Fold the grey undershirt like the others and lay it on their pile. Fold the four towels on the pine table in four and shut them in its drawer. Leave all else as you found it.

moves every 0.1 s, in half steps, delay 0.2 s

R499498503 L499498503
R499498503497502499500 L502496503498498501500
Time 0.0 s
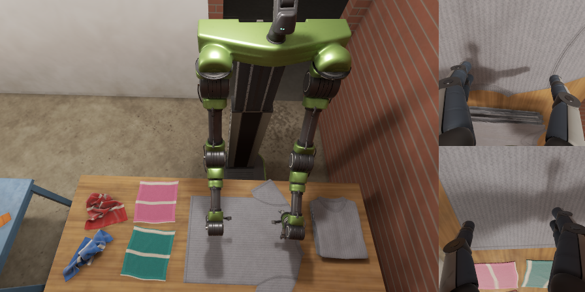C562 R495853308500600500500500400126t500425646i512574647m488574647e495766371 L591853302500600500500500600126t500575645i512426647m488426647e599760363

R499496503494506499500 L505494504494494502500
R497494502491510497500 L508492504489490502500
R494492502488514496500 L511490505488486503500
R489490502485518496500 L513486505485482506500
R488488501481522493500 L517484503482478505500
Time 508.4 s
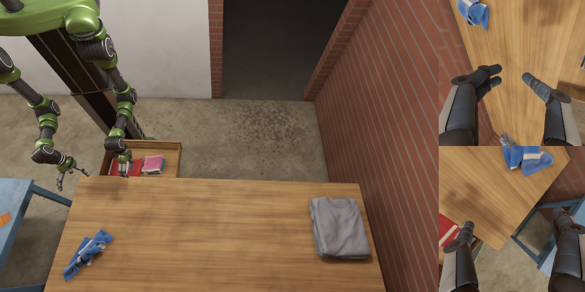C562 R297812354500587451432464436126t500425645i512574646m488574646e253775449 L367819369497581441520558579034t500526646i512475646m488475647e363775473

R527464397502530482500 L530460434497512485500
R527468397503528483500 L530458434497512485500
R525472398505526487500 L530458434497514485500
R525474398508524487500 L532456433498516487500
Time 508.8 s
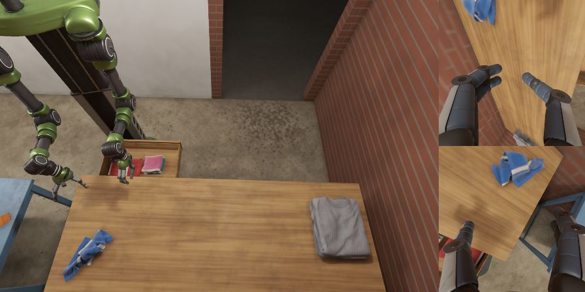C562 R301806336501588453418473449126t500425645i512574646m488574646e259774433 L373812357500580440530557576034t500526646i512475646m488475647e363775462

R527476397511522488500 L532458433501516487500
R529478396511522488500 L533456432501516487500
R530478398509520489500 L532458433503516486500
R530480402509520489500 L531458435502516489500
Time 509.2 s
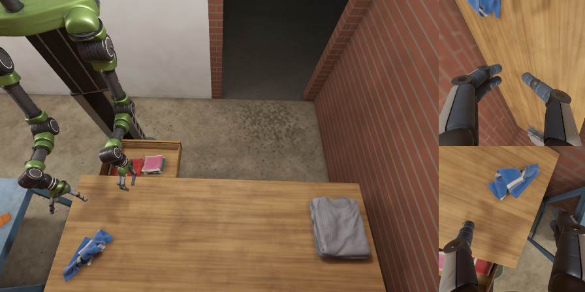C562 R306802318501590457410482461126t500425645i512574646m488574646e264770415 L378805345500579439541555572034t500526646i512475646m488475647e364774450

R529482410509518492500 L530462441502514489500
R527486419509516492500 L527464448502512489500
R522488429507514493500 L525468454500510490500
R519490439506512491500 L519472460502510492500
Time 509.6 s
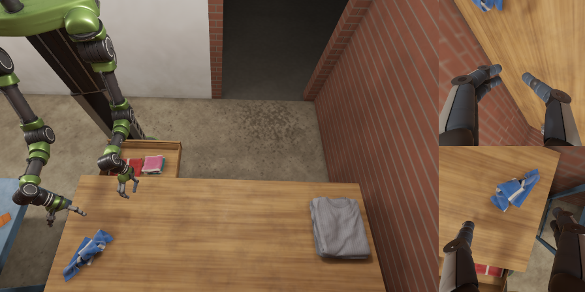C562 R311799301502593463405490471126t500425645i512574646m488574646e269761398 L384799333500580441552551569034t500526646i512475646m488475647e366770437

R517492450506510494500 L516478467501508494500
R514494459504508495500 L512480475501506494500
R508496476 L507488486
R503498491 L504492495499502498500
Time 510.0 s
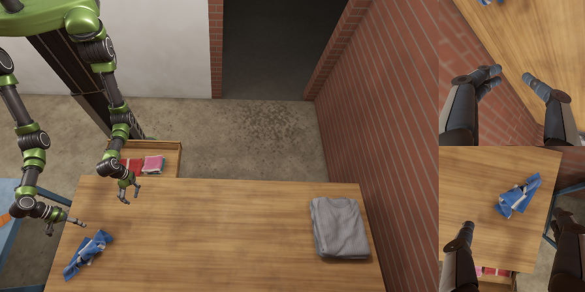C562 R315798289503594467402495478126t500425645i512574646m488574646e272753387 L388794326501581442558547566034t500526646i512475646m488475647e367767429

hold
L499498503
hold
hold
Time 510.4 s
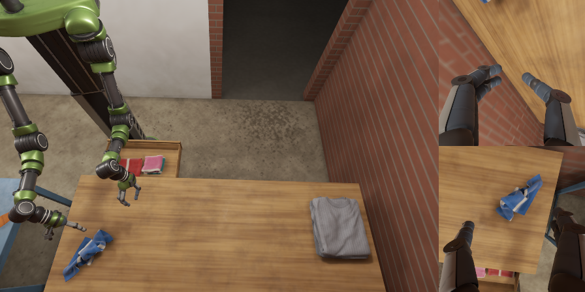C562 R316798286503595468402497480126t500425645i512574646m488574646e273750384 L389793324501581442560546565034t500526646i512475646m488475647e368766427

hold
R498500501 L499502503
R499508503e501504494 L499508503e501506497
R499518503e501516494 L499520503e501518497
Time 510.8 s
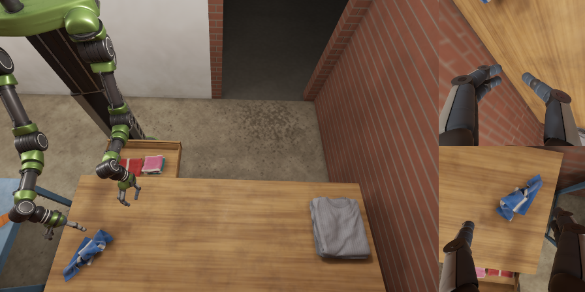C562 R316798286503595468402497480126t500425645i512574646m488574646e273750384 L389793323501581441560546565034t500526646i512475646m488475647e368766427

R499532503e502530496 L499532503e501532494
R499544503e501542494 L499544503e501544494
R499556503e502548496 L499556503e501550497
R499564503e501550497 L499564503e499552498
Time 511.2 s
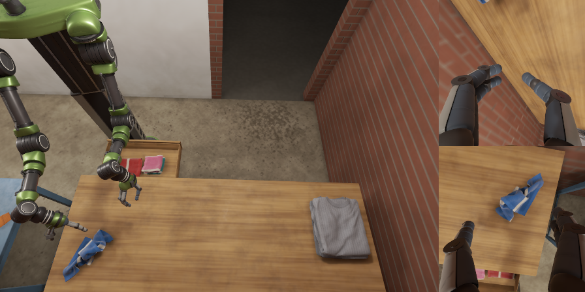C562 R316801286503595468402497480126t500425645i512574646m488574646e273753384 L389797324501581441560546565034t500526646i512475646m488475647e368769427

R499560503e501548497 L499560503e501552497
R499554503e501548497 L499554503e501550497
R499550503e501548494 L499550503e501550494
R499552503e501548494 L499550503e501550494
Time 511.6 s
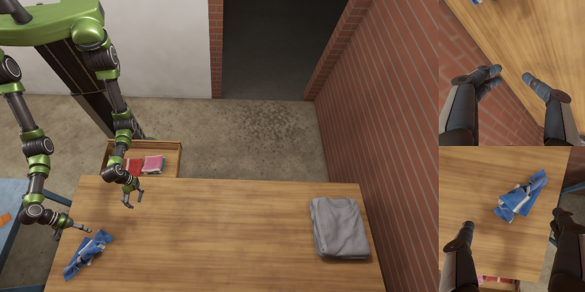C562 R316812286503595468402497480126t500425645i512574646m488574646e273761384 L389807324501581442560546565034t500526646i512475646m488475647e368778427

R499550503e501548494 L498550501e501550494
R499550503e501548494 L498550501e501550494
R498548501e501548494 L498548501e501550494
R499550503e499550496 L499550503e501550494
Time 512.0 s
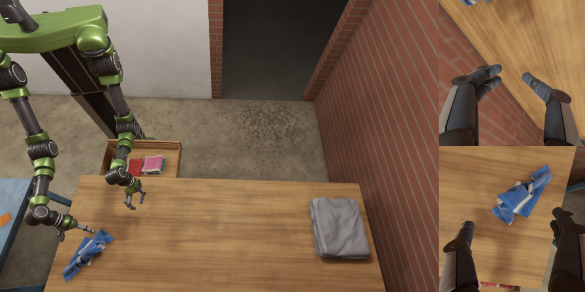C562 R316821286503595468402497480126t500425645i512574646m488574646e273770384 L389816324501581441560546565034t500526646i512475646m488475647e368787427

R499550503e499550496 L499552503e499552496
R499552503e501550497 L499552503e501552497
R499552503e501550494 L499552503e499552496
R499550503e501550494 L499550503e501552494
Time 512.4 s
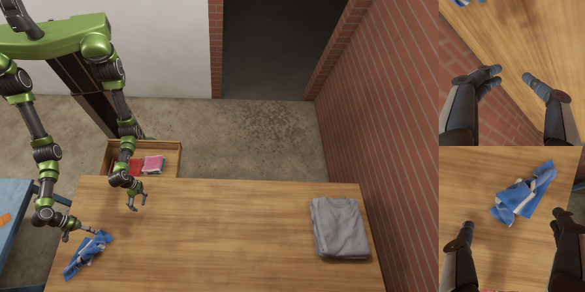C562 R316830286503595468402497480126t500425645i512574646m488574646e273779384 L389825324501581441560546565034t500526646i512475646m488475647e368796427

R498550501e501550494 L499552503e501552494
R498552501e499550496 L499552503e501552494
R499552503e501550497 L499552503e499552496
R499552503e501550497 L499552503e501550494
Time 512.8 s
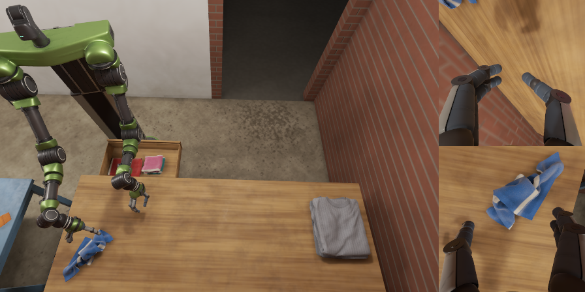C562 R316839286503595468402497480126t500425645i512574646m488574646e273789384 L389834324501581441560546565034t500526646i512475646m488475647e368805427

R499546503e501550497 L498548501e501550494
R499540503e501548494 L500540500e502550492
R499528503e501538494 L500528500e502538492
R499516503 L499514503
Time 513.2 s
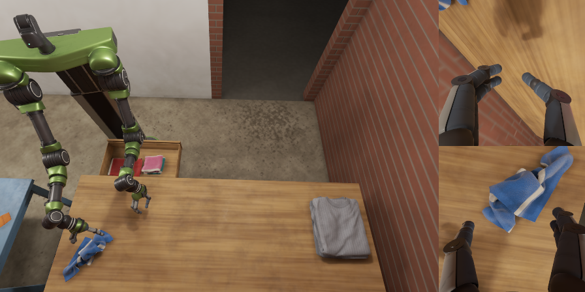C562 R316848286503595468402497480126t500425645i512574646m488574646e273798384 L389843324501581441560546565034t500526646i512475646m488475647e368814427

hold
hold
hold
hold
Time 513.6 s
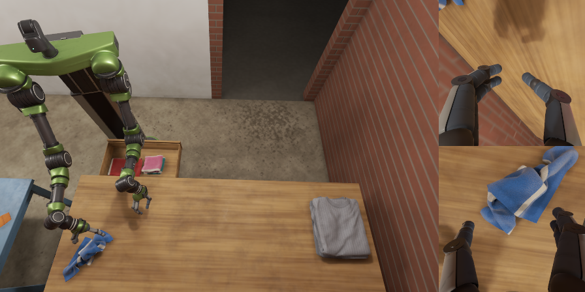C562 R316851286503595468402497480126t500425645i512574646m488574646e273803384 L389846324501581441560546565034t500526646i512475646m488475647e368819427

hold
R500504500 L500500500
R500518500
R498526501
R498532501
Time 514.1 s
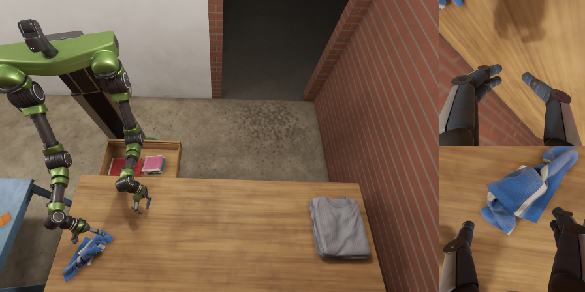C562 R316851286503595468402497480126t500425645i512574646m488574646e273803384 L389846324501581441560546565034t500526646i512475646m488475647e368819427

R498532501
R498532501
R500534500
R499530503
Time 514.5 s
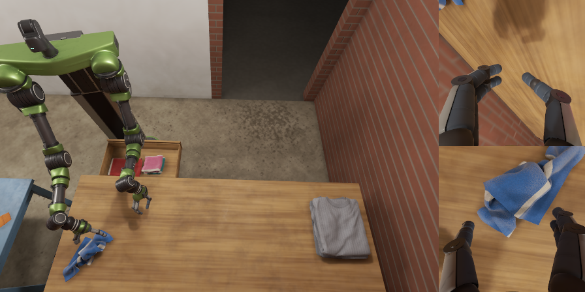C562 R316856286503595468402497480126t500425645i512574646m488574646e273803383 L389846324501581441560546565034t500526646i512475646m488475647e368819427

R499526503
R499526503
R499532503
R498532501
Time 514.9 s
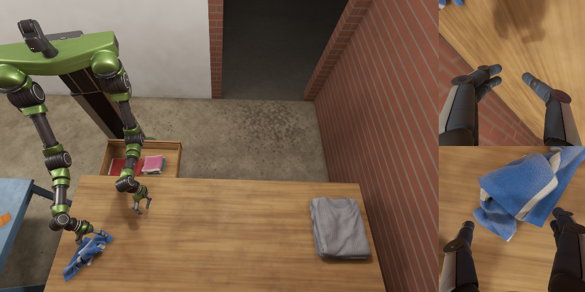C562 R316862285503595468402497480126t500425645i512574646m488574646e273802383 L389846323501581441560546565034t500526646i512475646m488475647e368819427

R498530501
R500520500
R500512500
R500506500
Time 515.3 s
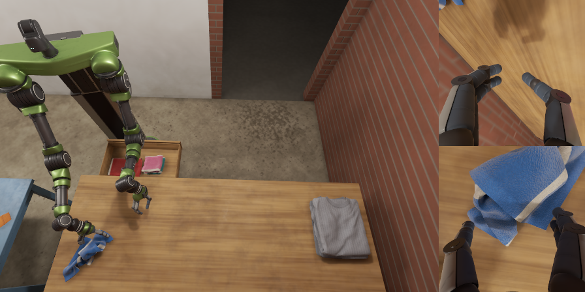C562 R316867285503595468402497480126t500425645i512574646m488574646e273802382 L389846324501581441560546565034t500526646i512475646m488475647e368819427

R500504500
R500504500
R500504500
R498504501
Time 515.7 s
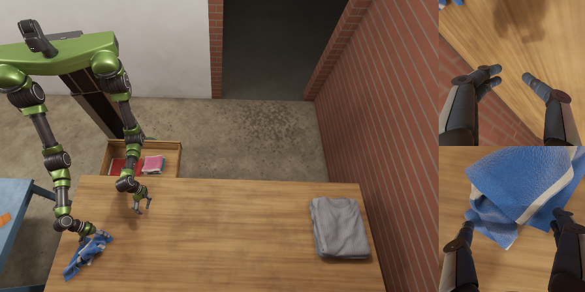C562 R316869285503595468402497480126t500425645i512574646m488574646e273801382 L389846324501581441560546565034t500526646i512475646m488475647e368819427

hold
R499502503
hold
hold
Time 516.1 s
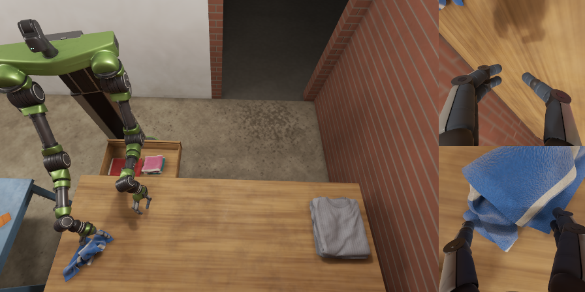C562 R316870285503595468402497480126t500425645i512574646m488574646e273800381 L389846324501581441560546565034t500526646i512475646m488475647e368819427

hold
hold
R498498501
R498502501
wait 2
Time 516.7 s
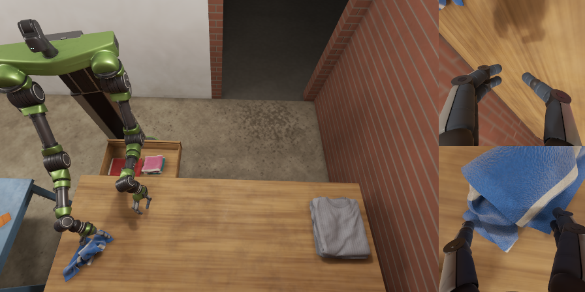C562 R316871284503595468402497480126t500425645i512574646m488574646e273800381 L389846324501581441560546565034t500526646i512475646m488475647e368819427

hold
R500500500
hold
hold
R499500503
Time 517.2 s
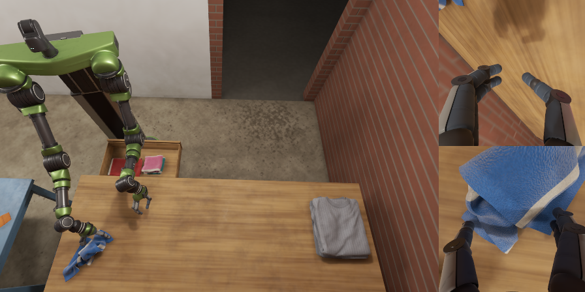C562 R316871284503595468402497480126t500425645i512574646m488574646e273800381 L389846324501581441560546565034t500526646i512475646m488475647e368819427

hold
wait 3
R498500501
R498502501
R500504500
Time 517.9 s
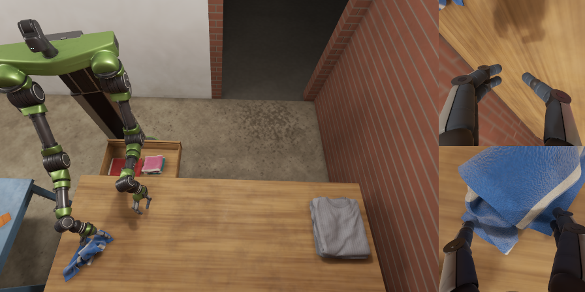C562 R316872284503595468402497480126t500425645i512574646m488574646e274799380 L389846324501581441560546565034t500526646i512475646m488475647e368819427

R500504500
hold
hold
R499500503
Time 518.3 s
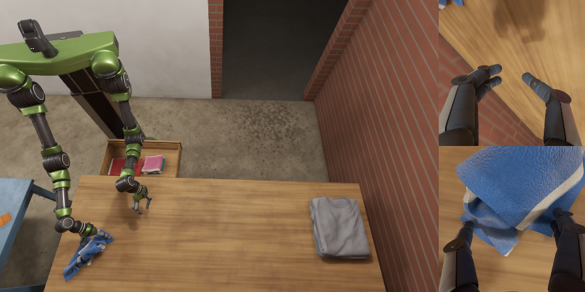C562 R316873284503595468402497480126t500425645i512574646m488574646e274798379 L389846324501581441560546565034t500526646i512475646m488475647e368819427

R499502503
hold
hold
hold
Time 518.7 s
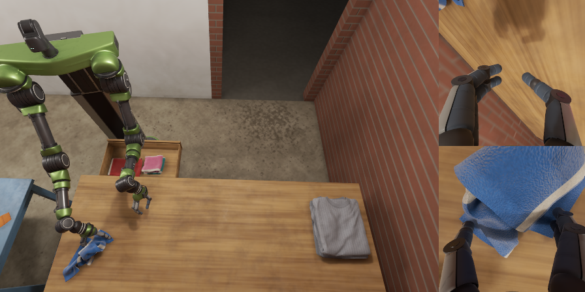C562 R316873284503595468402497480126t500425645i512574646m488574646e274798379 L389846324501581441560546565034t500526646i512475646m488475647e368819427

R498500501
R498502501
R498502501
hold
hold
